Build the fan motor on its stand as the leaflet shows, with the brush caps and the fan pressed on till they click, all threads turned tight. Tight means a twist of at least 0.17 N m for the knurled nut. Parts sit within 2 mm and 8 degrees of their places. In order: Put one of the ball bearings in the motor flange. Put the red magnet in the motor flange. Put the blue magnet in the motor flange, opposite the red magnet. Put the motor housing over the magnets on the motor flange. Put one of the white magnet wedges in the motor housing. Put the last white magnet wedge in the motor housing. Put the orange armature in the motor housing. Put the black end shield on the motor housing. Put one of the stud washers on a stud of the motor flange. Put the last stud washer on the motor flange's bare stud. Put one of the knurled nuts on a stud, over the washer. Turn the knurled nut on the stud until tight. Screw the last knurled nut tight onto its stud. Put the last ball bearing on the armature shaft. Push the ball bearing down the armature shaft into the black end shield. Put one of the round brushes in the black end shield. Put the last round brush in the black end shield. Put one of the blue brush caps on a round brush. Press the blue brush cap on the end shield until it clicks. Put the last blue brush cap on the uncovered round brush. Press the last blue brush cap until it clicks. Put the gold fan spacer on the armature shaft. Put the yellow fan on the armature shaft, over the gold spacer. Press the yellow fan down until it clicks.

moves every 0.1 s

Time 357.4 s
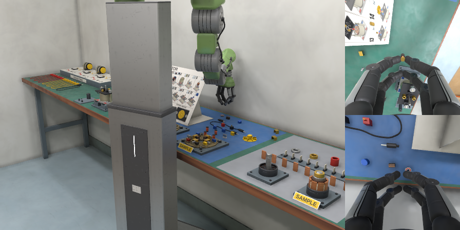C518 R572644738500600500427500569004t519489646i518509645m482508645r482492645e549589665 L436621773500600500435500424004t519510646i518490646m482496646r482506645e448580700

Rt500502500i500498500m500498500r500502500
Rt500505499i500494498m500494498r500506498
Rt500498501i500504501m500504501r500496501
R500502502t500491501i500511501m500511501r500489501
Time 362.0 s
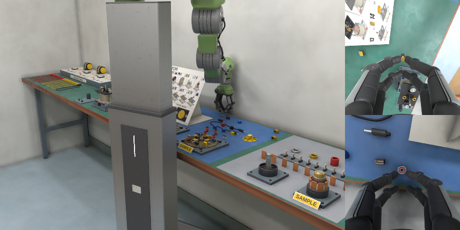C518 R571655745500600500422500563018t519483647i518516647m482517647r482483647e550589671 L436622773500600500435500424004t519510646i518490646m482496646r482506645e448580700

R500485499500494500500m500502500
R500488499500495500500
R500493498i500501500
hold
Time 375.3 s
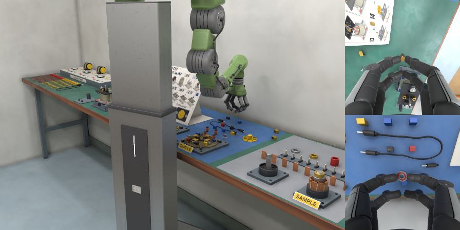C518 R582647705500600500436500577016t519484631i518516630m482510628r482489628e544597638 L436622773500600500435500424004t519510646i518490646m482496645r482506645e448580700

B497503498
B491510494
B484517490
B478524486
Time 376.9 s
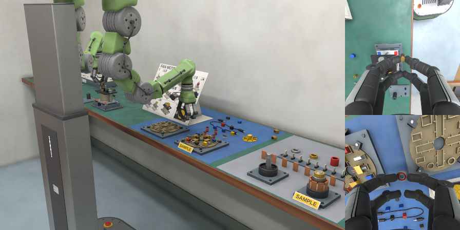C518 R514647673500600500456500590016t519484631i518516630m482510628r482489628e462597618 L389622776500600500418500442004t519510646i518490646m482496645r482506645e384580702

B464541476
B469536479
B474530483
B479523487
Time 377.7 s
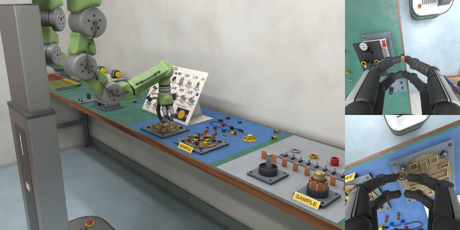C518 R490647667500600500464500593016t519484631i518516630m482510628r482489628e434597617 L374622779501600500414500449004t519510646i518490646m482496645r482506645e363580706

B500514500
B500524500
R496498502 B500533500
B500541500
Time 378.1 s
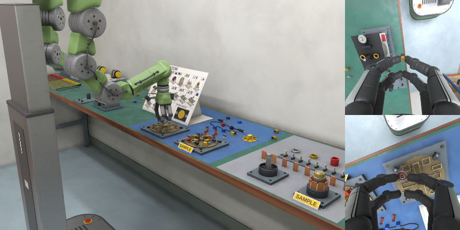C518 R486647673499600501464499593016t519485630i518516631m482510628r482489628e428597623 L370621785500600500414500449004t519510646i518490646m482496645r482506645e357580713

B500547500
B500552500
B500556500
Rt500504498i500494497 B500559499
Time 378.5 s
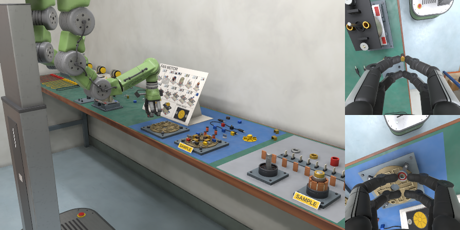C518 R474647688500600500464500593016t519485630i518516631m482510628r482489628e415597640 L358622800500600500414500449004t519510646i518490646m482496645r482506645e344580730

B500562500
B500564500
B500564500
B500562500
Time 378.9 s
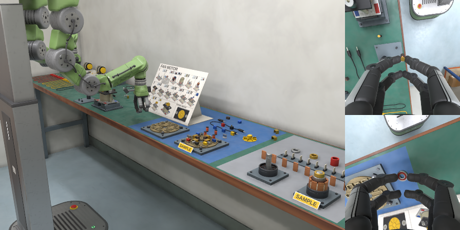C518 R455647711500600500464500593016t519484631i518516631m482510628r482489628e398597661 L339622823500600500414500449004t519510646i518490646m482496645r482506645e328580750

B500560500
B500557500
B500552499
B500546500
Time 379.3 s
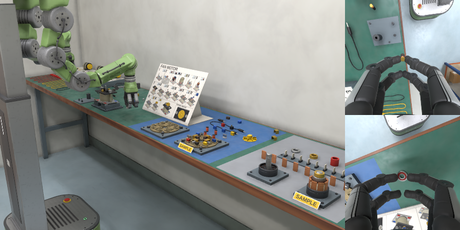C518 R442647728500600500464500593016t519484631i518516631m482510628r482489628e383597680 L326622841500600499414500449004t519510646i518490646m482496645r482506645e312580769

B500539500
B500532500
B500525500
B500517500
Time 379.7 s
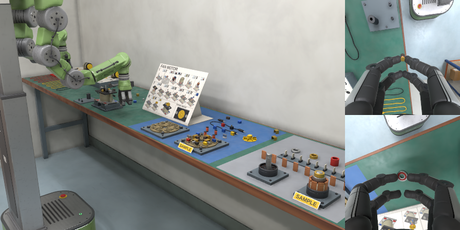C518 R432647741500600500464500593016t519484631i518516631m482510628r482489628e374597691 L316622853500600499414500449004t519510646i518490646m482496645r482506645e304580780

hold
hold
hold
hold
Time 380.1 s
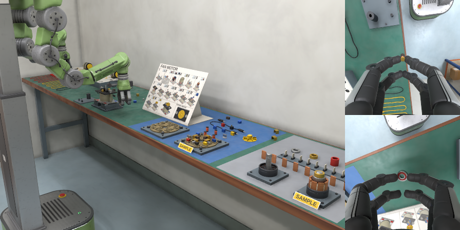C518 R430647743500600500464500593016t519484631i518516631m482510628r482489628e373597692 L314622855500600499414500449004t519510646i518490646m482496645r482506645e302580782

hold
hold
hold
hold
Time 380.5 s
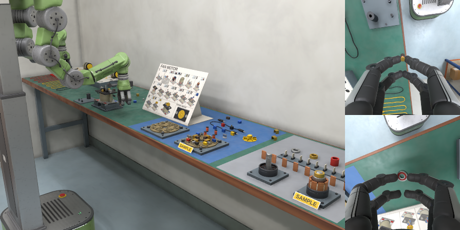C518 R430647743500600500464500593016t519484631i518516631m482510628r482489628e373597692 L314622855500600500414500449004t519510646i518490646m482496645r482506645e302580782

hold
hold
R496491506500497500500
R490482517500495500500
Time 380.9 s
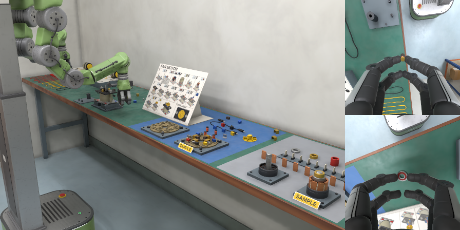C518 R430646744500600500463500593016t519484631i518516631m482510628r482489628e373597693 L315621855500600500414500449004t519510646i518490646m482496645r482506645e302580782

R483475531500492500500
R478473541500490500500
R475472546500488500500
R475472547501486500500
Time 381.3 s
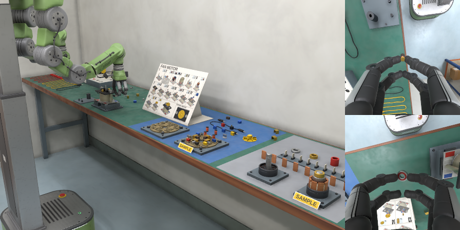C518 R421635759500600500450500587016t519484631i518516631m482510628r482489628e375592700 L314622855500600500414500449004t519510646i518490646m482496645r482506645e302580782

R475474548501485501500
R474476548501485501500t500504498i500493496
R473480549500486500500
R473483550501486500500
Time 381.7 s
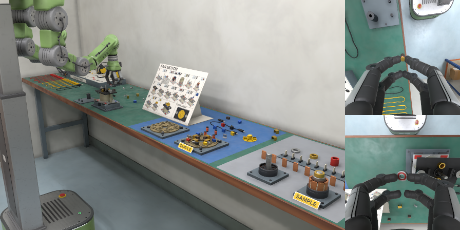C518 R410625780500600500433500574016t519484631i518516631m482510628r482489628e377585714 L314622855500600500414500449004t519510646i518490646m482496645r482506645e302580782

R473487550501487501500
R474490547501489501500
R479493537501491500500
R486496525501493500500
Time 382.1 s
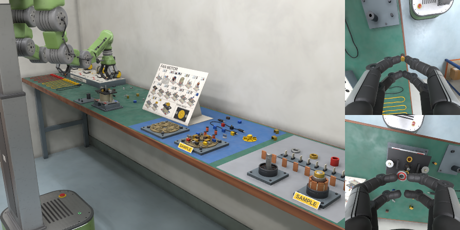C518 R399621800500600499421500562016t519484631i518516631m482510628r482489628e376579729 L314622855500600500414500449004t519510646i518490646m482496645r482506645e302580782

R493498512
hold
R500500498501500500500
hold
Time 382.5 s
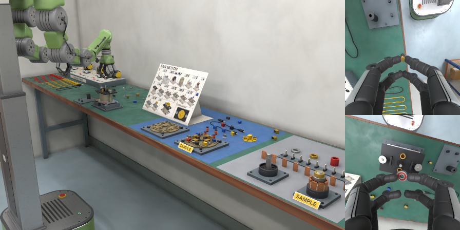C518 R398621803500600500419500559016t519484631i518516631m482510628r482489628e376578732 L314622855500600500414500449004t519510646i518490646m482496645r482506645e302580782

hold
R499504497498500496500
R499509495496500492500
R499513493494500489500
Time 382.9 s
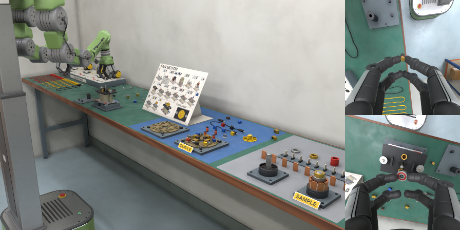C518 R398623803505600497420506559016t519484631i518516631m482510628r482489628e374578732 L314622855500600500414500449004t519510646i518490646m482496645r482506645e302580782

R499513493494500489500
R498512495494500489500
R498509497494500490500
R499505498496500494500
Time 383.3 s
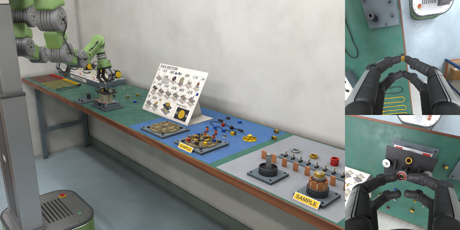C518 R397628801521597488422524558016t519484631i518516631m482510628r482489628e370579733 L314622855500600500414500449004t519510646i518490646m482496645r482506645e302580782

R500501499
hold
hold
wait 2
R499499498
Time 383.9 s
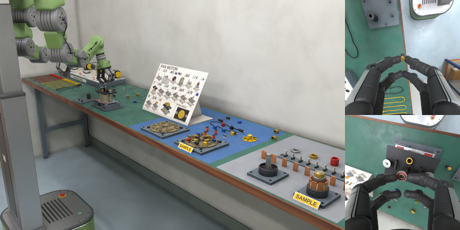C518 R398629801522597487422526558016t519484631i518516631m482510628r482489628e370579733 L314622855500600500414500449004t519510646i518490646m482496645r482506645e302580782

hold
hold
Ri501494498
hold
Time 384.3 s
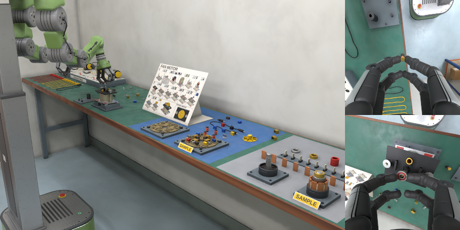C518 R397629801522597487422526557016t519484631i518516631m482510628r482489628e370579733 L314622855500600500414500449004t519510646i518490646m482496645r482506645e302580782

hold
R499502499
R499504499
R500504499
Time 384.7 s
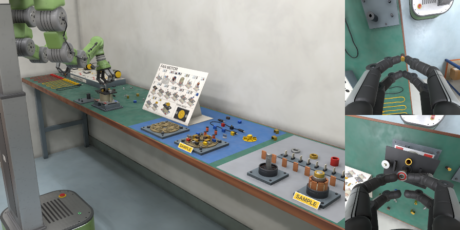C518 R397630801522597487422526557016t519484631i518516631m482510628r482489628e370580733 L314622855500600500414500449004t519510646i518490646m482496645r482506645e302580782

R500503499
R500503499
R500503499
R500503498
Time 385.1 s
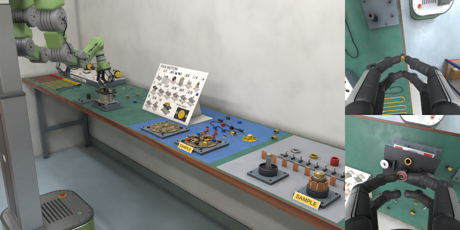C518 R397631801522597487422526558016t519484631i518516631m482510628r482489628e370580734 L314622855500600500414500449004t519510646i518490646m482496645r482506645e302580782

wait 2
R500501498
R500499498
R499499498
R499499498
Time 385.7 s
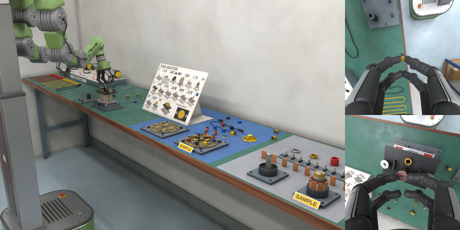C518 R397631801522597487422526557016t519484631i518516631m482510628r482489628e370580734 L314622855500600500414500449004t519510646i518490646m482496645r482506645e302580782

hold
R499500498
R500501498
R500502498
Ri501494497
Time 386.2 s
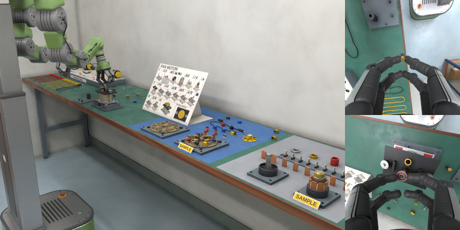C518 R397631801522597487422526558016t519484631i518516631m482510628r482489628e370580733 L314622855500600500414500449004t519510646i518490646m482496645r482506645e302580782

hold
hold
R500500498
R499498498
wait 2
R500499499
R500500499
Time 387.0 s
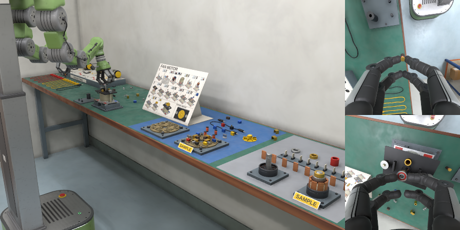C518 R397631801522597487422526557016t519484631i518516631m482510628r482489628e370580733 L314622855500600500414500449004t519510646i518490646m482496645r482506645e302580782

R500501499
R499502498
hold
R500502498
hold
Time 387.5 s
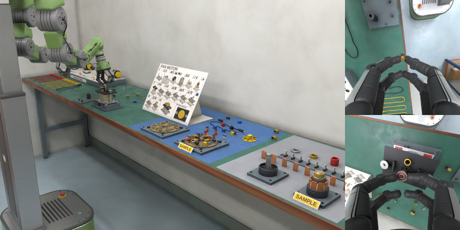C518 R397631801522597487422526557016t519484631i518516631m482510628r482489628e370580733 L314622855500600500414500449004t519510646i518490646m482496645r482506645e302580782

hold
R499502498
hold
R498502498
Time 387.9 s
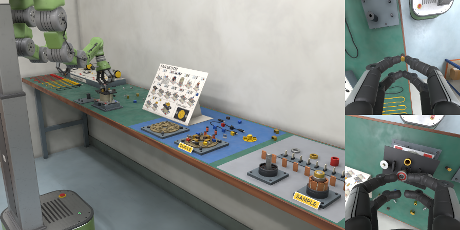C518 R397631801522597487422526557016t519484630i518516630m482510628r482489628e370580734 L314622855500600500414500449004t519510646i518490646m482496645r482506645e302580782

hold
R498502499
hold
hold
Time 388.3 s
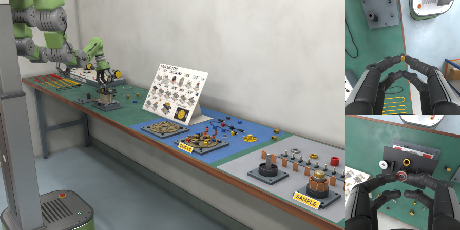C518 R396631801522597487422526557016t519484630i518516630m482510628r482489628e369580734 L314622855500600500414500449004t519510646i518490646m482496645r482506645e302580782

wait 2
R501502497
hold
R502502498
hold
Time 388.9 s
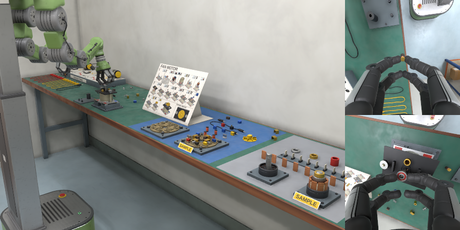C518 R397631801522597487422526557016t519484630i518516630m482510628r482489628e370580734 L314622855500600500414500449004t519510646i518490646m482496645r482506645e302580782

R501503498
hold
hold
Rt500507497i501491496m500497498r500503498
Rt500509496i501487494m500493496r500507496
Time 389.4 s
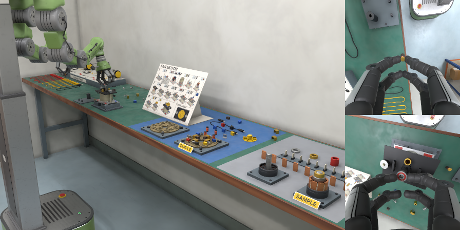C518 R397631801522597487422526557016t519484630i518516630m482509627r482491627e370580734 L314622855500600500414500449004t519510646i518490646m482496645r482506645e302580782

R500504498t500510496i501487494
Ri501487494m500496498r500504498
Ri501487494r500503499
R500505497
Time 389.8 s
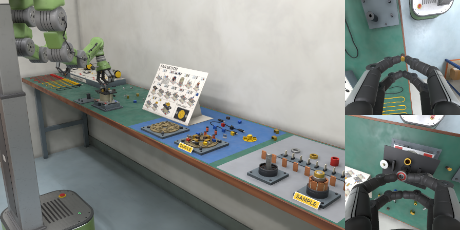C518 R397631801522597487422526557016t519484631i518515630m482506626r482493626e370580734 L314622855500600500414500449004t519510646i518490646m482496645r482506645e302580782

R500506497
Ri501487494
Ri501488495
Ri501488495
Ri501488495
Rt500510495i501488495
Ri501488495
